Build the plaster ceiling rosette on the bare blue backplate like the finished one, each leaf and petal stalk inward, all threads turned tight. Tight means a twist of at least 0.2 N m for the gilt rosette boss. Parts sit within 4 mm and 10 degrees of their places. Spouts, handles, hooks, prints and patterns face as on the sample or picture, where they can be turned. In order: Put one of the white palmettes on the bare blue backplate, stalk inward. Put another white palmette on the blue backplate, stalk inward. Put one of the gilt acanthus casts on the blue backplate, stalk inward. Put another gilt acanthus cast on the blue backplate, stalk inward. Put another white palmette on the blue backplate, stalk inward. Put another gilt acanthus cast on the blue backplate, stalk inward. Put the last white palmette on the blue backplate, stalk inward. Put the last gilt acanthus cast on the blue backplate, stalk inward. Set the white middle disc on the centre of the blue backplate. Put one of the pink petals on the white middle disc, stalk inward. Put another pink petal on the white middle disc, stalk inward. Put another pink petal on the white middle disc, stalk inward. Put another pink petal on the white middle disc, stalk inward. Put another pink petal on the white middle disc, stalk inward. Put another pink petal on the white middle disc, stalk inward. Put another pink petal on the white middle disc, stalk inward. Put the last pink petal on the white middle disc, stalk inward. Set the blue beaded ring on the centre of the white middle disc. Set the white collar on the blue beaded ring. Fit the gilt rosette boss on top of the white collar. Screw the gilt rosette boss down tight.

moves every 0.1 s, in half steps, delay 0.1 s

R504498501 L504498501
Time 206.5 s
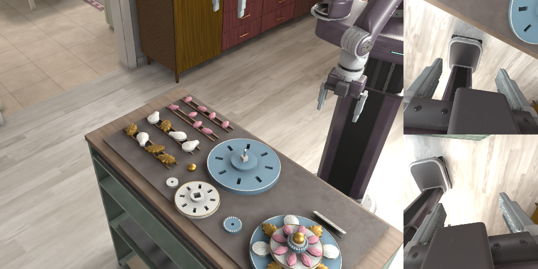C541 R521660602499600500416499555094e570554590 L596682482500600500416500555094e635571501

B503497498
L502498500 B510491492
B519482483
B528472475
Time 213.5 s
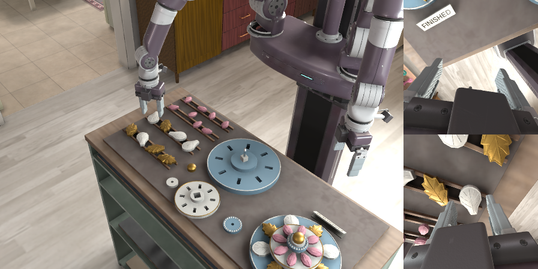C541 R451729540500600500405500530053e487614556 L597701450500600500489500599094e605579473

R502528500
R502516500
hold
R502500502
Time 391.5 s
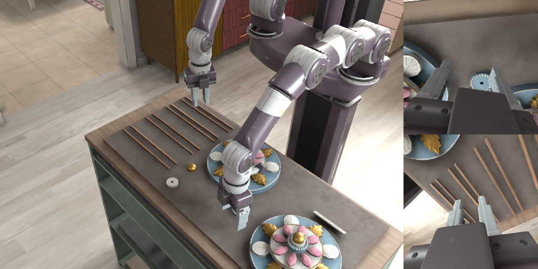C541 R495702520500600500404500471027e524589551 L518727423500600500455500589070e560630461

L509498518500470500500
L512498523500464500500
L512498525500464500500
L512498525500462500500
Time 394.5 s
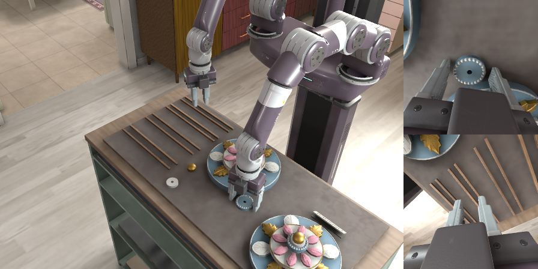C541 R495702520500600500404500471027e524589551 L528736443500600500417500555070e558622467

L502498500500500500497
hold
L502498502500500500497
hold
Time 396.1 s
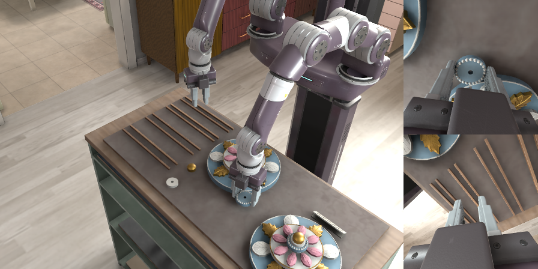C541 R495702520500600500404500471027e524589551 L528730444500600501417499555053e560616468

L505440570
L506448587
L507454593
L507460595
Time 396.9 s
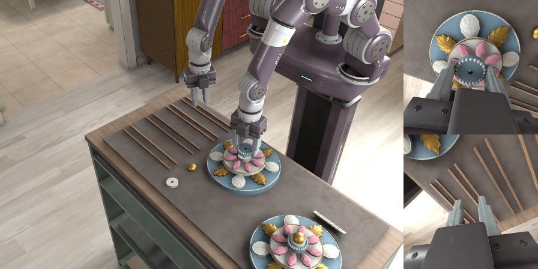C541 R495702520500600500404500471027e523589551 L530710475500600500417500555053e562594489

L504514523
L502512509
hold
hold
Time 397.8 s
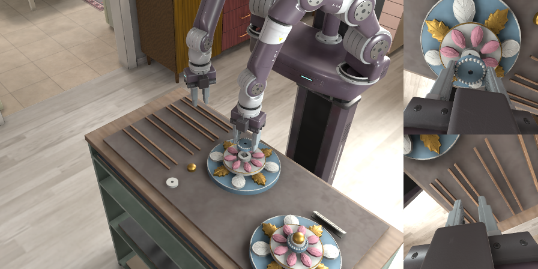C541 R495702520500600500404500471027e523589551 L531713481500600501417500555053e561594492

L502508500
L504508501
L504510503
L502508502
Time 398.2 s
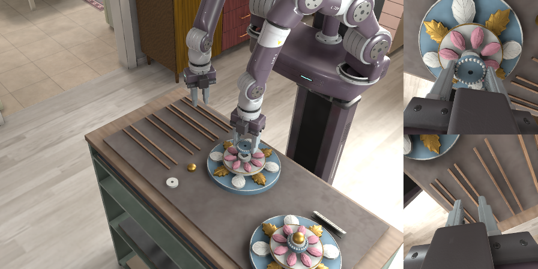C541 R495702520500600500404500471027e523589551 L531715481500600501417500555053e560596492

L502504500
hold
hold
hold
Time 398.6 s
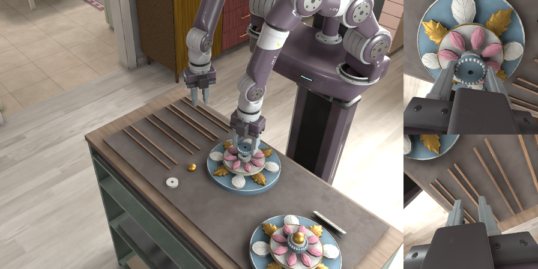C541 R495702520500600500404500471027e523589551 L531717481500600501417500555053e559597492

hold
L502504500
L502512500
L502520500
L502522502
L502522500
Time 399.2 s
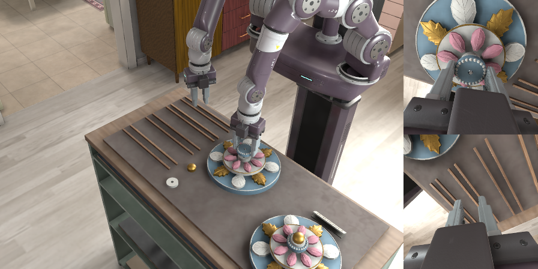C541 R495702520500600500404500471027e523589551 L531719481500600501417500555053e558599491

L502514500
hold
L502500500
hold
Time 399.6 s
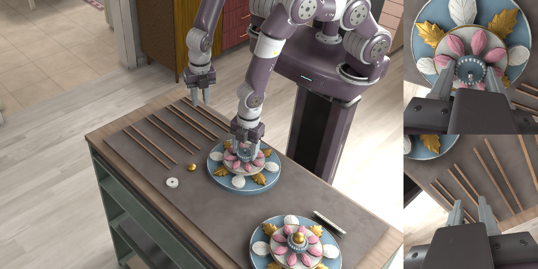C541 R495702520500600500404500471027e523589551 L531723481500600501417500555053e557602491

hold
R496504487 L502500500500500500514
R489510470498500500526 L502496500
R481518448494502499500 L502484500
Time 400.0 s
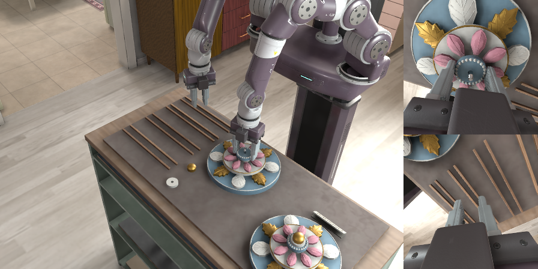C541 R494703518500600500404500471027e523590550 L531723481500600501417499555053e556602490

R472524430492502499500 L504468499
R469530417492500499500 L516454491
R468532411492500499500 L530444479
R468532409492500499500 L554448463
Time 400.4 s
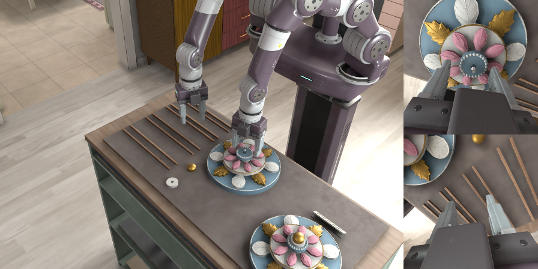C541 R488709503502600496404500471053e518598542 L533715480500600501417499555067e560597491

R467532406490500498500 L572460452
R465532406490500500500 L581472446
R464534408490500500500 L582478442
R464536410490500498500 L584480442
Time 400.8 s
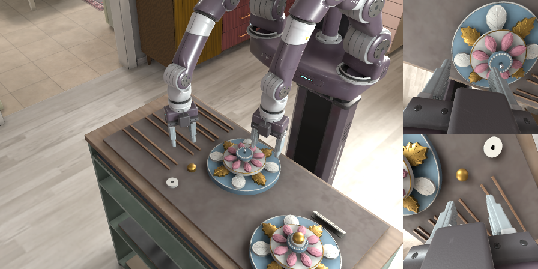C541 R480716483503600491404500471053e512612532 L547708469499600501417499555067e571588486

R467536415490500498500 L584482442
R471534425492500500500 L584484444
R478532441492500500500 L581484446
R487526463 L570486452
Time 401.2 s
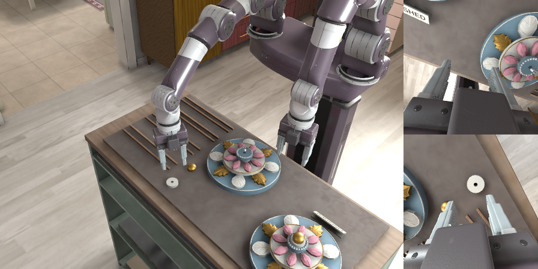C541 R474723466505599486404501471053e508631524 L564704457499600501417498555067e583584478

R493520480e494536489 L558488462
R495510493496502501500e497514495 L541490475
L527494485
L514498492
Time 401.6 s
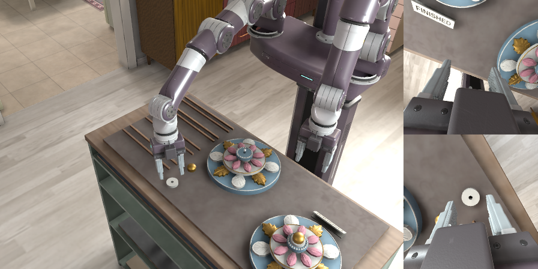C541 R472727462505599484404500472053e507640522 L574702450499600501417499555067e591582474

hold
R502498502 L502498502
L502498502498500500500
hold
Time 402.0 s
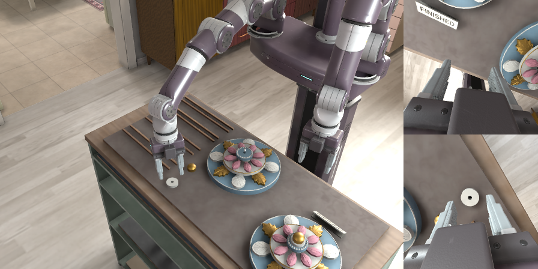C541 R472727462505598483404500472053e507640522 L576702449500600501417499555067e592582473

hold
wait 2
L499498504
hold
hold
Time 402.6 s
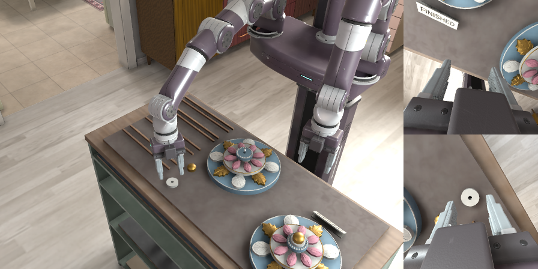C541 R472727462505598483404500472053e507640522 L575702449500600500417500555067e592582474

hold
R504512501502500500500
R504526501504500501500e501530492 Le499502496
R504534501
R502532502
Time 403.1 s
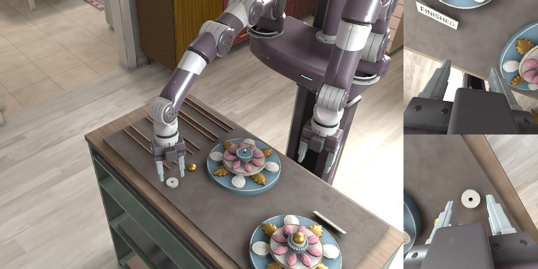C541 R473730462505599485404500472053e507643521 L575702449500600500417500555067e592582473

R502524502
R502512502
R502504502
hold
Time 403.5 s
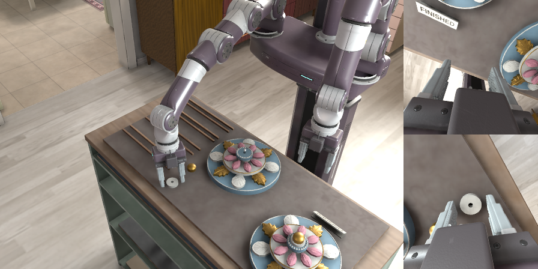C541 R473735462505599485404500472053e507649521 L575702449500600500417500555067e592582473

hold
R502498502500500500497
R502498502500500500496
hold
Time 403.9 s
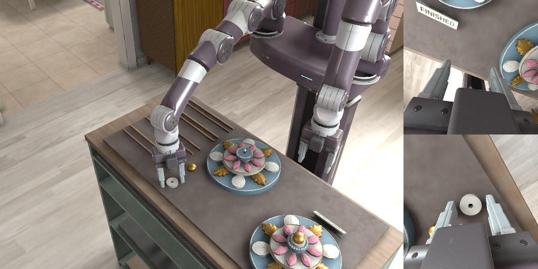C541 R473736462505599485404500472050e507649521 L575702449500600500417500555067e592582473

R501496504500500500497
hold
R501498504500500500497
hold
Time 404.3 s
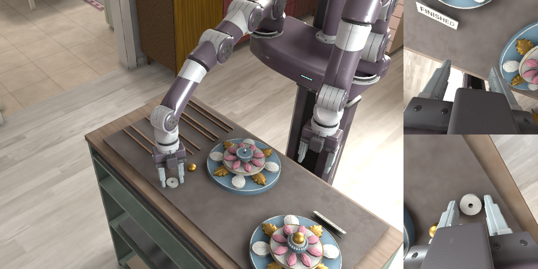C541 R473736462505599485404500472046e507649521 L575702449500600500417500555067e592582473

R502498502500500500497
hold
R502498502500500500497
hold
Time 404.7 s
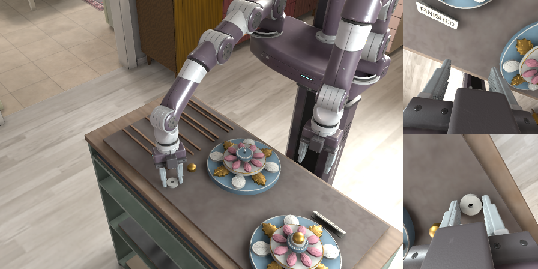C541 R473736462505599486404500472040e507650521 L575702449500600500417500555067e592582473

R499496504498500502497
hold
R502498502500500500500
R502494502
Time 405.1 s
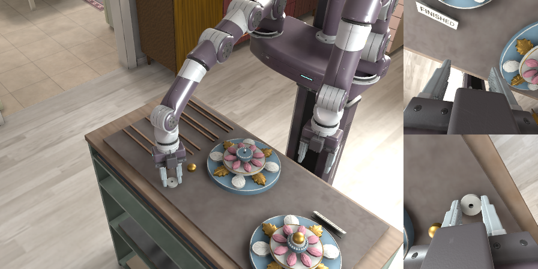C541 R473736462504599485404500472036e507648521 L575702449500600500417500555067e592582473

R502480502
R505464505
R525446509
R550436517
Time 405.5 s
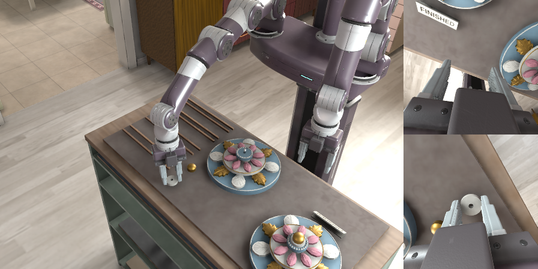C541 R473732462504599485404500472036e507645521 L575702449500600500417500555067e592582473

R576440526
R594450532
R601460535
R603466536
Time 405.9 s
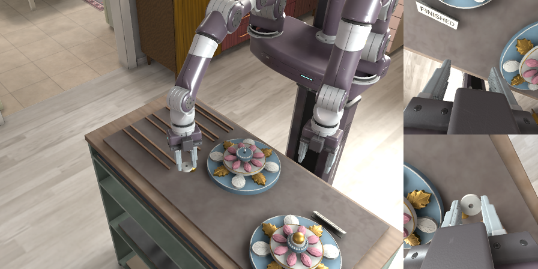C541 R487721466504599484404499472036e514621522 L576702449500600500417500555067e592582473

R604470534
R606470534
R603470536
R601470535
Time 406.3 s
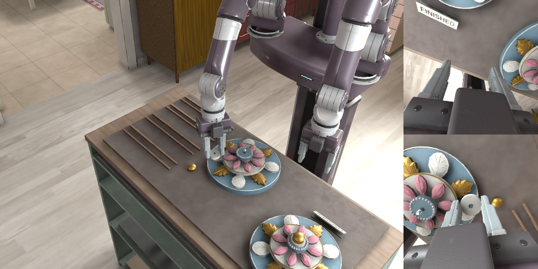C541 R509714473504599485404499472036e526606524 L575702449500600500417500555067e591582473

R592478531
R577488525
R550502517
R524512511
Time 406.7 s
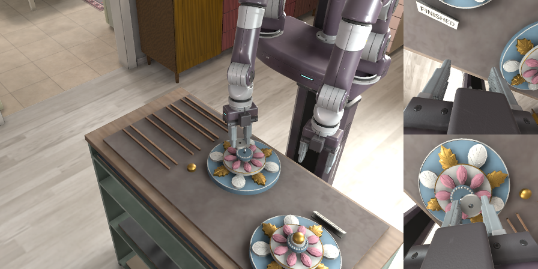C541 R527710479504599485404499472036e537598527 L576702449500600500417500555067e591582473

R509510504
R504504503
hold
hold
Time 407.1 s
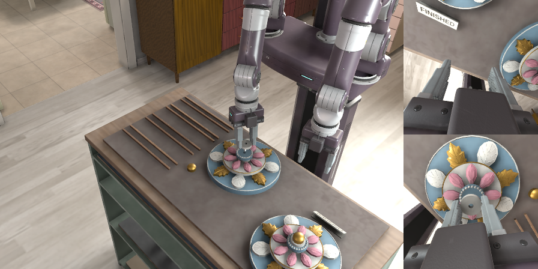C541 R531712479504599485404500472036e539598527 L575702449500600500417500555067e591582473

R500504502
R498510502
R498512502
R499510504
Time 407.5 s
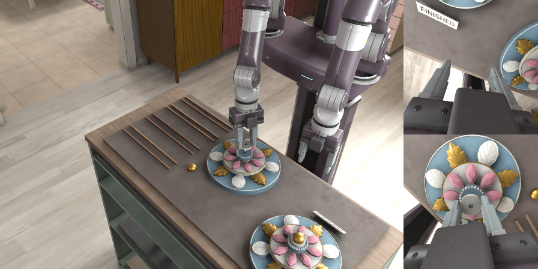C541 R531713479505599485404500472036e538599526 L576702449500600500417500555067e591582473

R501510504
R501508504
R502506502
R500504502
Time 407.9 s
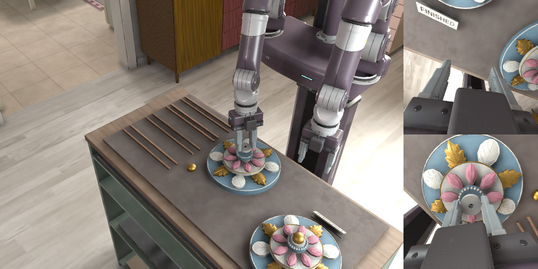C541 R531716480505599485404500472036e538601525 L576702449500600500417500555067e591582473

hold
hold
hold
R502504502
R502512502
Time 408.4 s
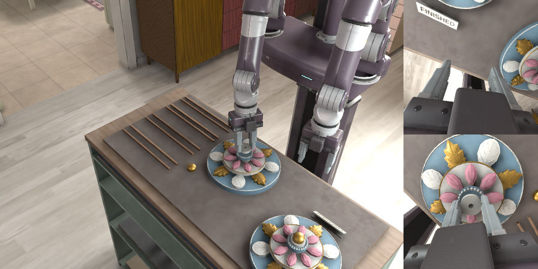C541 R530717480505599485404500472036e538602525 L575702449500600500417500555067e591582473

R500516502
R500514502
R499508504
hold
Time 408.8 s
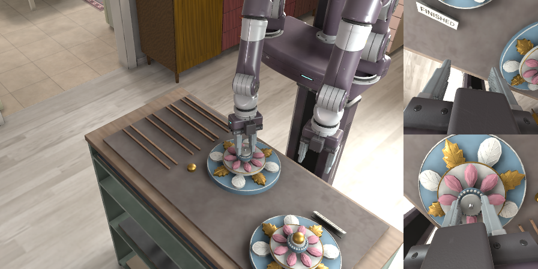C541 R531720479505599485404500472036e538604524 L575702449500600500417500555067e591582473

R501500504
hold
R502500502500498500512
hold
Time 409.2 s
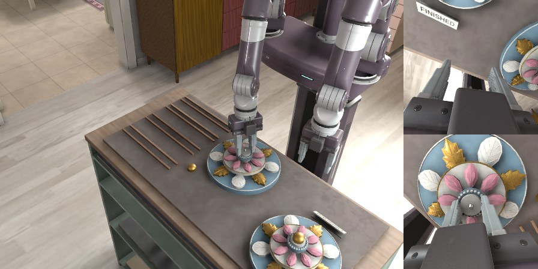C541 R531720480505599485404500472036e538604524 L576702449500600500417500555067e591582473

hold
hold
R499496504
R499480504
R495464503500498500500
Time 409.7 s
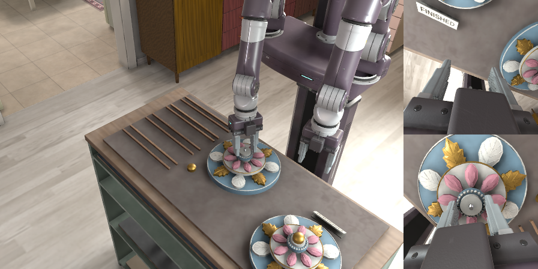C541 R531720480505599485404500471048e538604524 L576702449500600500417500555067e591582473

R482456501502486502500
R464458499506472503500
R443476498506464501500
R431500499506462501497
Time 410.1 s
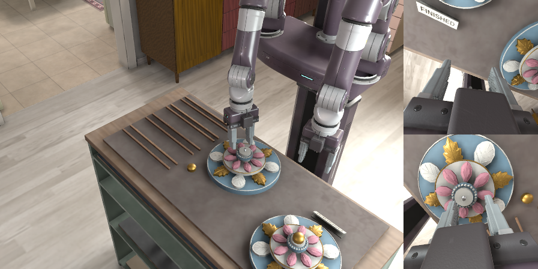C541 R525711479505599488409500458048e536599526 L576702449500600500417500555067e591582473

R427516501506462503500
R429520499505462505500
R431524499505464507500
R431526499503464507500
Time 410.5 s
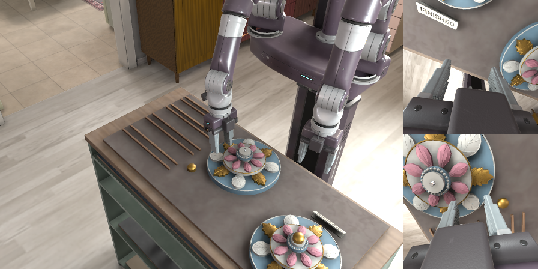C541 R510715479506600494424501434045e527605525 L575702449500600500417500555067e591582473

R431528499503462507500
R431530497503462507500
R435532498503464507500
R443534500503468507500
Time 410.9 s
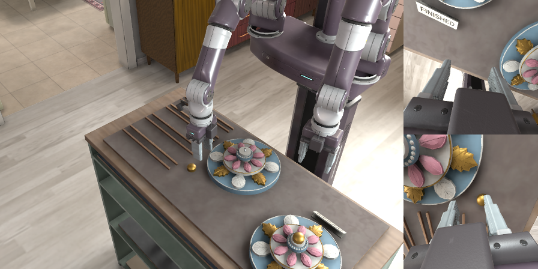C541 R495721478503600498445500416045e519614523 L575702449500600500417500555067e591582473

R461530501501474504500
R480524500499482504500
R492514500
R500504502500498502500
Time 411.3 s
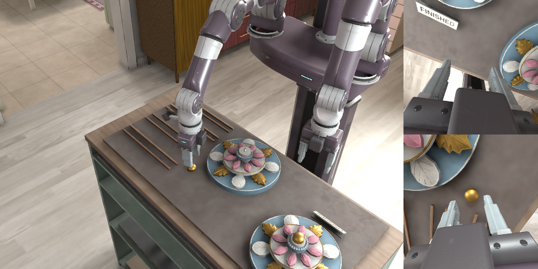C541 R488727478500600500460500408045e515623522 L575702449500600500417500555067e592582473

R502498502
hold
R502500502
R502514502
R502526502
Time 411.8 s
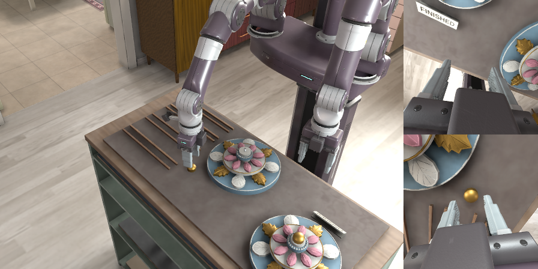C541 R488727478500600500460500408045e515623521 L575702449500600500417500555067e591582473

R502534502
R500532502
R500524502
R500514502
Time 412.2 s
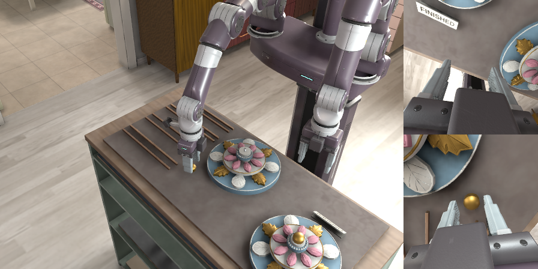C541 R488734478500600500460500408045e514629520 L575702449500600500417500555067e591582473

R502506502
R502500502500498500500
R502498502
R502498502500500500496
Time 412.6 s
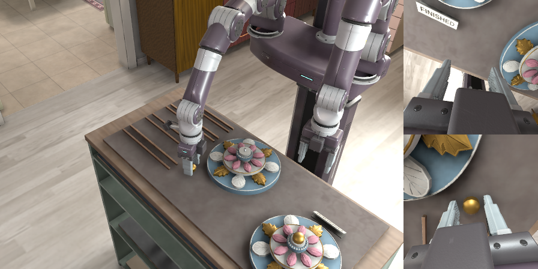C541 R488736478500600500461500408045e514631520 L575702449500600500417500555067e591582473

hold
R500498502500500500496
hold
R500498502498500500496
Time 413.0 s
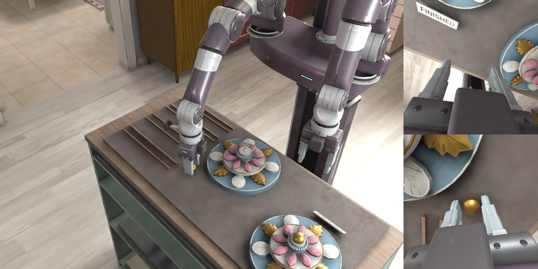C541 R488736478500600501461500408037e514631520 L575702449500600500417500555067e591582473

hold
R502498502500500500496
hold
R502498502500500500496
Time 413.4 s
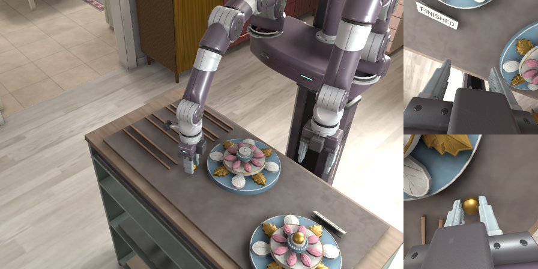C541 R488736478500600500461500408029e514631520 L575702449500600500417500555067e591582473

hold
R500496502500500500496
R500482502
R502466502500498500500
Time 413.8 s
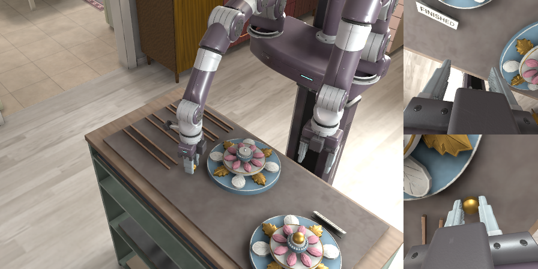C541 R488736478500600500461500408029e514631520 L575702449500600500417500555067e591582473

R509454504500486500500
R518452503500474500500
R526456503500466500500
R534462504500464500500
